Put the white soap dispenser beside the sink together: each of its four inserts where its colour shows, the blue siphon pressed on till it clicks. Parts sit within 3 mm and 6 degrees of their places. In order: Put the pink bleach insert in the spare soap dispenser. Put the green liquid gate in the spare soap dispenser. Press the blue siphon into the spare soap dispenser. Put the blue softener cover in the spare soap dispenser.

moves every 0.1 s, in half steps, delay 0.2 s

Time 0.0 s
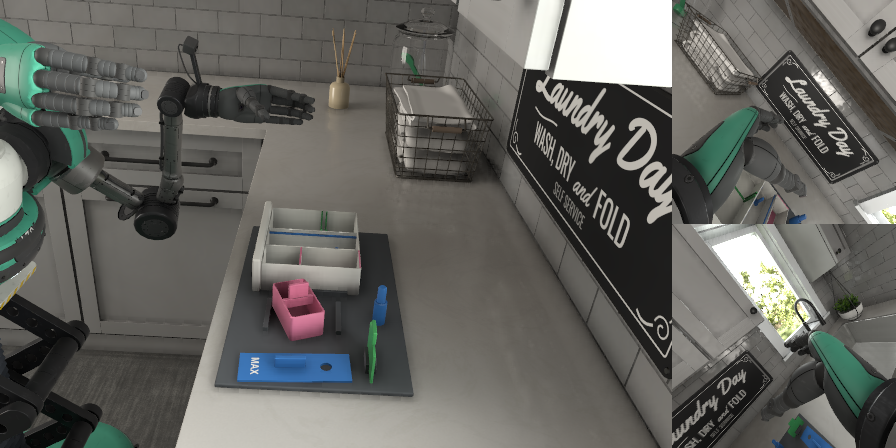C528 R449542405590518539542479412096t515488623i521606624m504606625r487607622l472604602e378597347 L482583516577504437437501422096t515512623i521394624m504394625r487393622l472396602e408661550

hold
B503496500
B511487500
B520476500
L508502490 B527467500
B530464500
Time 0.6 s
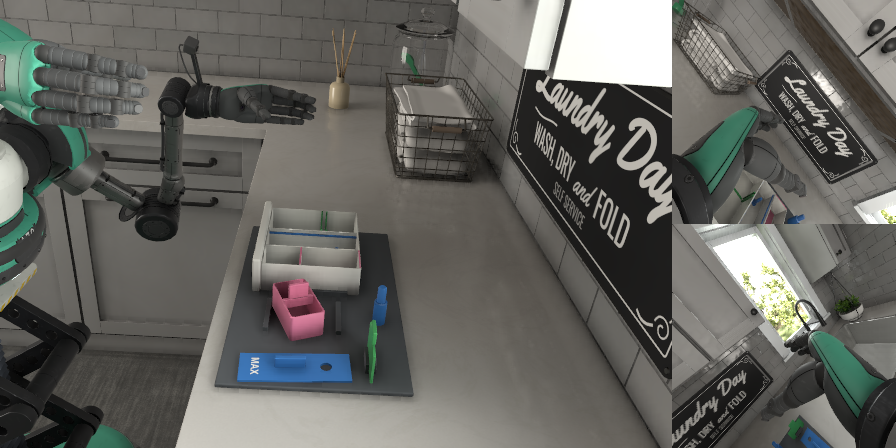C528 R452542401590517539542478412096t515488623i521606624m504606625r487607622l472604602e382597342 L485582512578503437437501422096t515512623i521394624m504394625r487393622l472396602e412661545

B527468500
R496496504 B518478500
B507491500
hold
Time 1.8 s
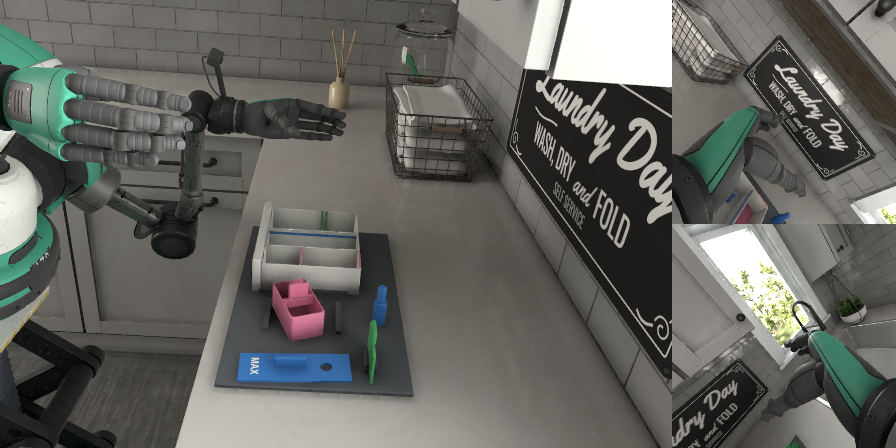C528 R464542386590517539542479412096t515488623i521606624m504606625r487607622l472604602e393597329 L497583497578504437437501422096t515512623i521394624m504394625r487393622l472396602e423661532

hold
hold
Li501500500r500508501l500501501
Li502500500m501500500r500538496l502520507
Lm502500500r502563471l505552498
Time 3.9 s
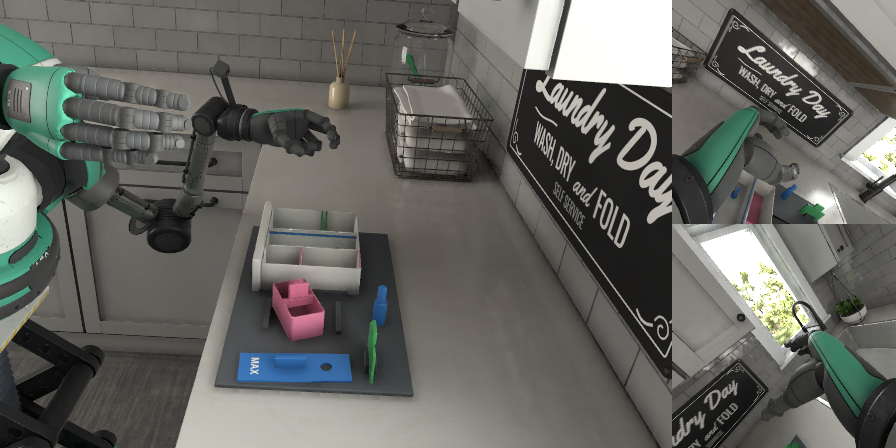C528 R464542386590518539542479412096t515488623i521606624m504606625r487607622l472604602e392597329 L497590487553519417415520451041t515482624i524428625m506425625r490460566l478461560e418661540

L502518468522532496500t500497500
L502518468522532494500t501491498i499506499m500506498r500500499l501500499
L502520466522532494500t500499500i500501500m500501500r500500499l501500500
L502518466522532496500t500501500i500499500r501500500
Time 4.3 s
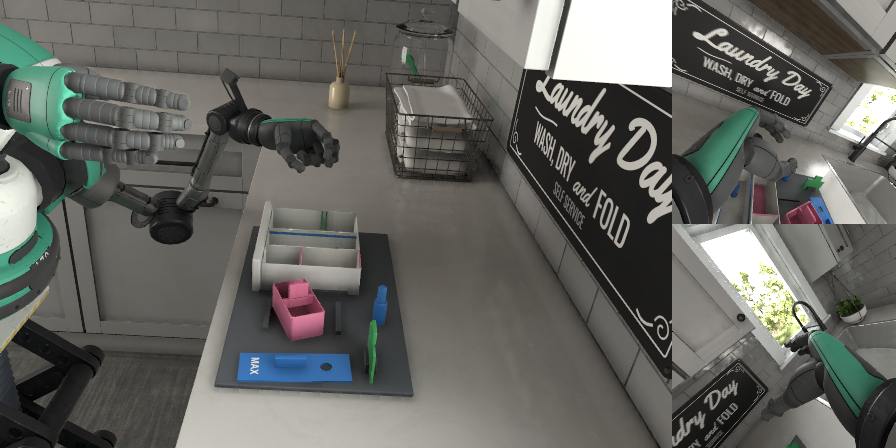C528 R464542386590518539542479412096t515488623i521606624m504606625r487607622l472604602e392597329 L497594480533532412407529475031t515477624i524431625m507430625r490460566l478461560e419657544

L502518466524532496500r500500501
L502518466524532496500m500499500
L502520466522530496500
L502520466522530496500
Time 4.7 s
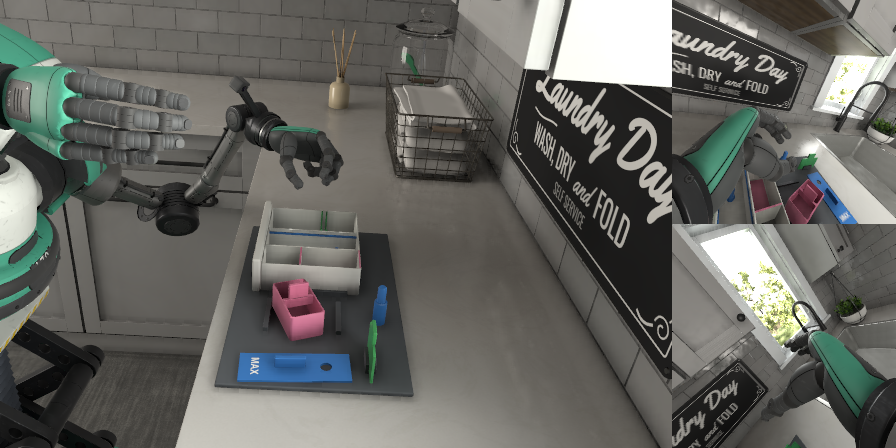C528 R464542386590518539542479412096t515488623i521606624m504606625r487607622l472604602e393597329 L496599472514547413406534503029t515476624i524431625m507431625r490460566l479461560e423652544

L502520464522532496500
L502518464522532496500
L502518464522532496500
L500518464522532494500
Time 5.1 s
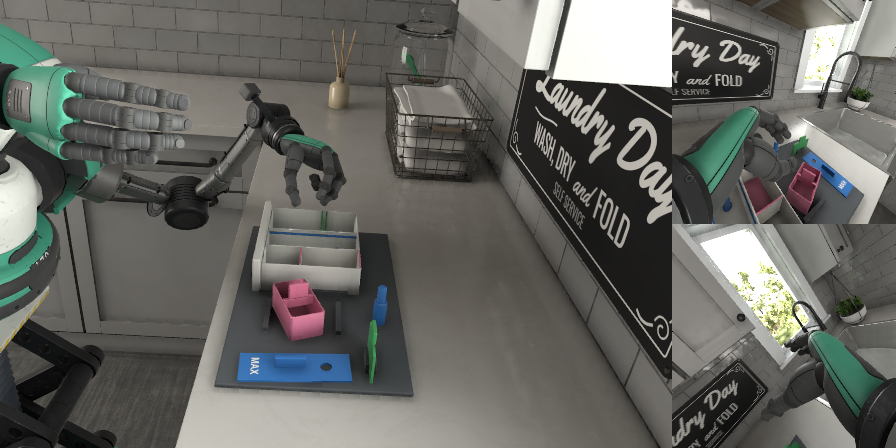C528 R464542386590518539542479412096t515488623i521606624m504606625r487607622l472604602e393597329 L496604465496560420411533530030t515476624i524431625m506431625r490460566l479461560e430647540

L500520462524530494500
L500520462524530496500
L502518462522530496500
L500518462522532496500
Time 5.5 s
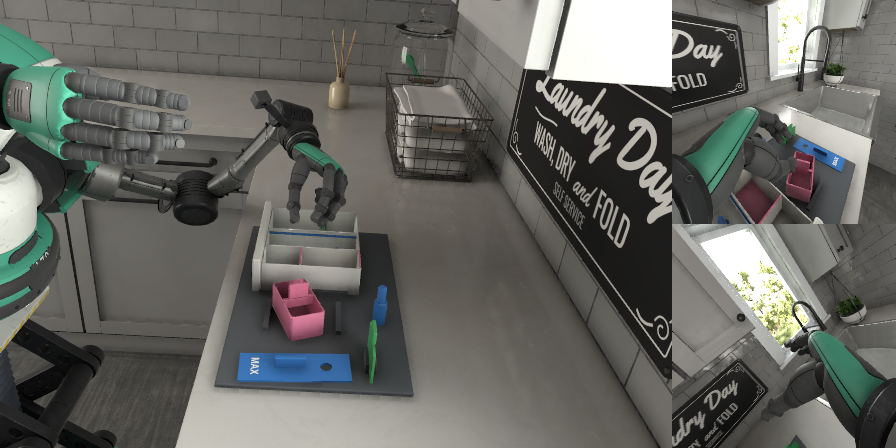C528 R464542386590518539542479412096t515488623i521606624m504606625r487607622l472604602e393597329 L496609458482573434421529555030t515476624i524431625m506431625r490460566l479461560e436640534

L500520462522532496500
L500520462522530496500
L500520462522530496500
L500520466522530494500
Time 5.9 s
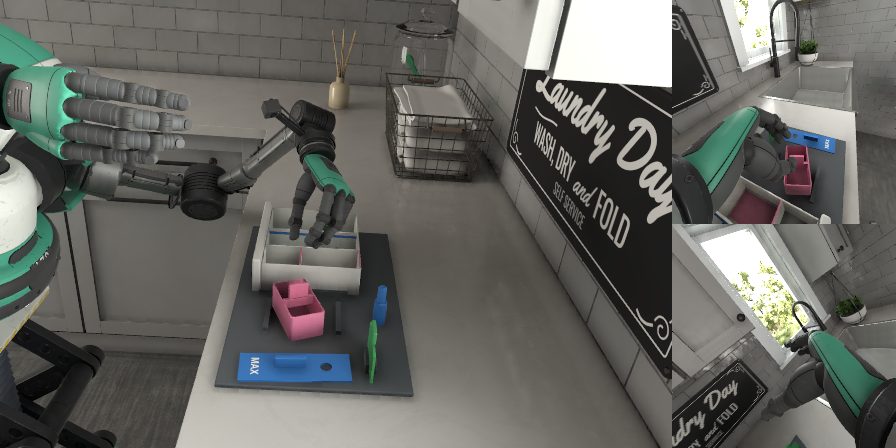C528 R464542386590518539542479412096t515488623i521606624m504606625r487607622l472604602e393597329 L496614451470583453437520575030t515476624i524431625m506431625r490460566l479461560e442632525

L498524472520528494500
L498522480516522496500e510468478
L500518490510514498500e506474494
L502510498506506498500e502484500
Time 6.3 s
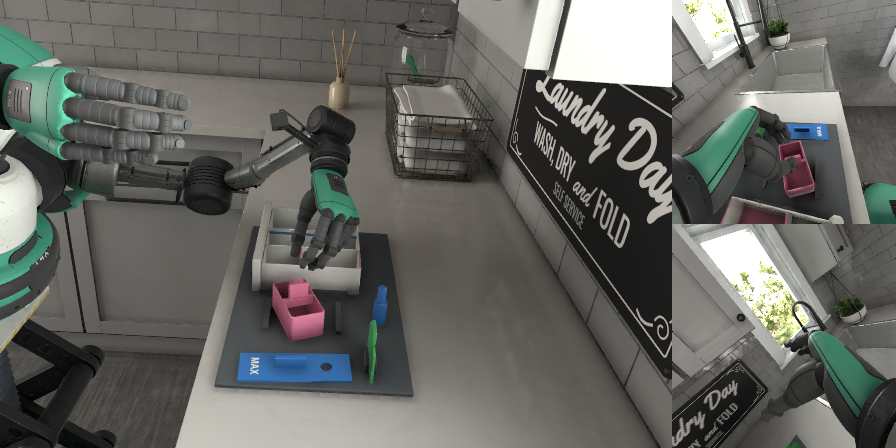C528 R464542386590518539542479412096t515488623i521606624m504606625r487607622l472604602e393597329 L496619445465590473455509589030t515476624i524431625m506431625r490460566l479461560e446624517

L500504500502502500500
hold
hold
hold
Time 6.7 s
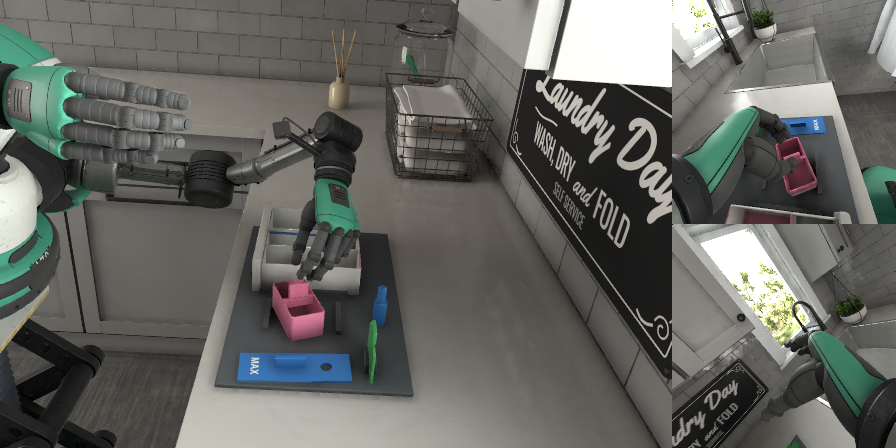C528 R464542386590517539542479412096t515488623i521606624m504606625r487607622l472604602e392597329 L496621444464591478460506591030t515476624i524431625m506431625r490460566l479461560e446622517

L500510502t500496500i500505500m500505500
L500524506500498502500
L500534506t500496500i500505500m500505500
L498538502t500496500i500505500m500505500
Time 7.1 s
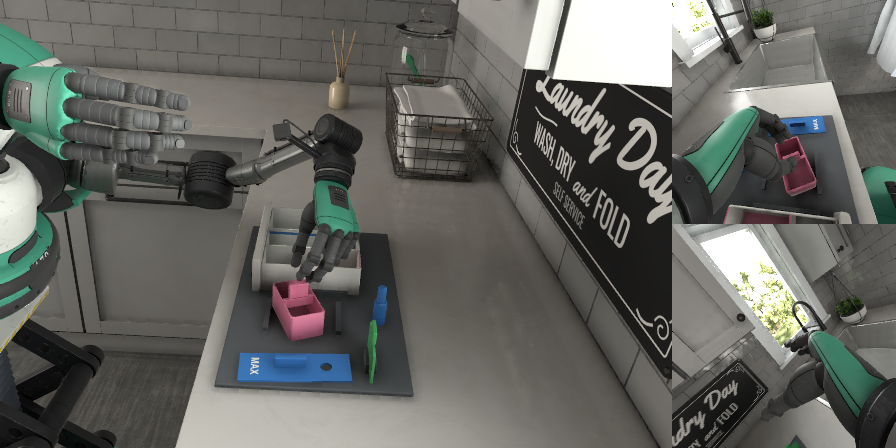C528 R464542386590518539542479412096t515488623i521606624m504606625r487607622l472604602e392597329 L496623444464591478459506591024t515473624i524434625m506434625r490460566l479461560e446624518

L496532500i500505500m500505500
L496524500t500497500i500505500m500505500
L498512500t500497500i500505500m500505500
Lt500496500i500505500m500505500
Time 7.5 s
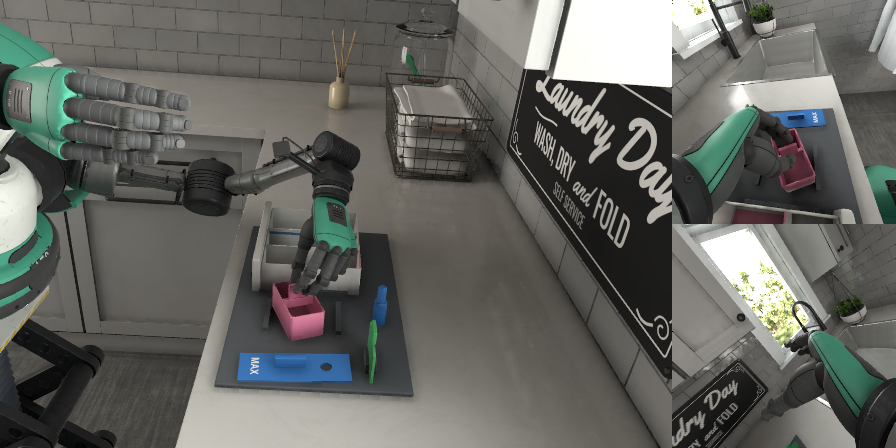C528 R464542386590518539542479412096t515488623i521606624m504606625r487607622l472604602e392597329 L495630445463590478459506591014t515469624i524440625m506440625r490460566l479461560e444628519

Lt500496500i500505500m500505500
L498498500500500502500t499496500i500506500m499500500
Lt499496500i500505500m500499500
L500500500t500496500i500501499
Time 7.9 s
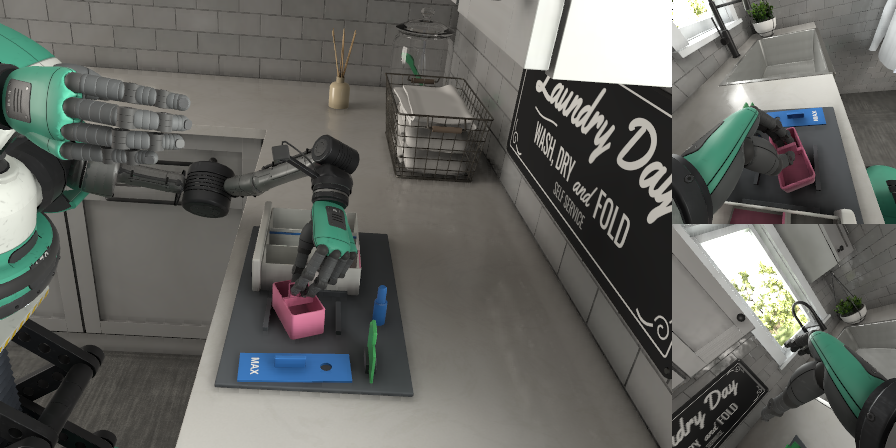C528 R464542386590518539542479412096t515488623i521606624m504606625r487607622l472604602e392597329 L495631444463590478459505591005t515465624i524446626m506445626r490460566l479461560e444629519

L500500500t501496499i499504498m500504499r500500499l500500499
Lt501488496i498508497m499508497r500500497l500500498
Lt502481492i497512496m499511495l500500497
L500490500t503480491i497511495r500500497l501500497
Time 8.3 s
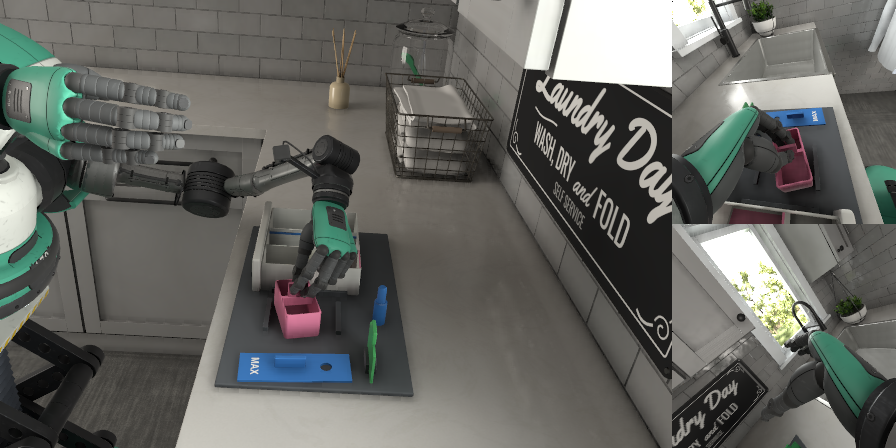C528 R464542386590518539542479412096t515488623i521606624m504606625r487607622l472604602e392597329 L495631444463590478459505591002t515464624i524447626m506445625r490460565l479461559e444629519

L500476500t503479491i496512495m500510495r500500497
L500456500500496500500t503479492r500500497l501499498
L500440502502490500500i497511496r500500497l500500498
L500436506502484498500r500500497l500500498
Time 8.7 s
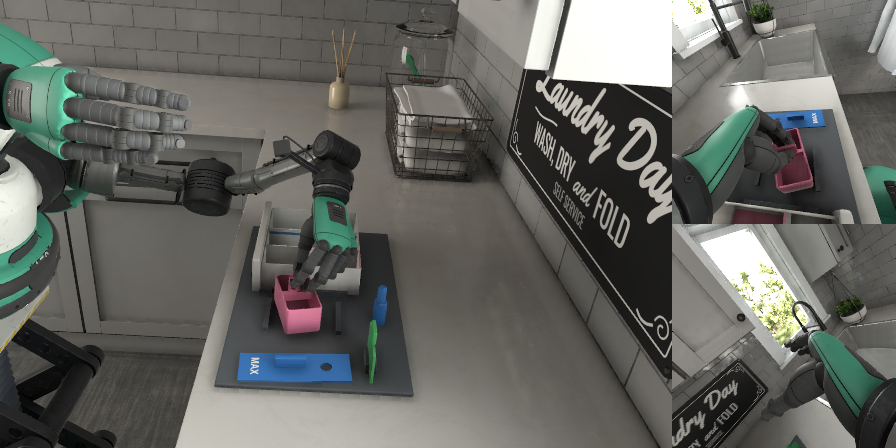C528 R464542386590518539542479412096t515488623i521606624m504606625r487607622l472604602e392597329 L495626444463590478458505591001t515463624i523448626m507447625r490460562l479460556e445626518

L502442510504476498500
L506462518504468500500r500499497l500499498
L510478524504464500500
L514492528506462500500
